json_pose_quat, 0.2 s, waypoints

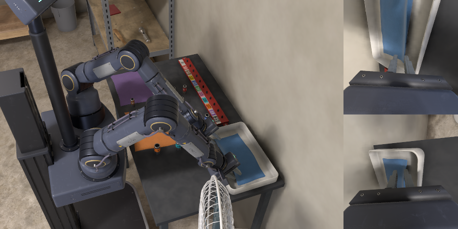R 558 -334 47, 62 0 -79, -79 1 -62, 18. L 559 -140 46, 61 0 -79, -79 0 -61, 18. Base. Camera 44 -1061 1225, 23 67 -70, 94 -33 0
{"right": {"position": [0.558, -0.334, 0.047], "rotation": [0.229, -0.666, 0.671, -0.231], "gripper": 0.018}, "left": {"position": [0.559, -0.140, 0.046], "rotation": [0.230, -0.668, 0.669, -0.229], "gripper": 0.018}, "base": [0.000, 0.000, 0.000]}

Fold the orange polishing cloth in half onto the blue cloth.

{"right": {"position": [0.546, -0.333, 0.064], "rotation": [0.227, -0.667, 0.672, -0.229], "gripper": 0.022}, "left": {"position": [0.546, -0.139, 0.063], "rotation": [0.227, -0.669, 0.670, -0.228], "gripper": 0.022}}
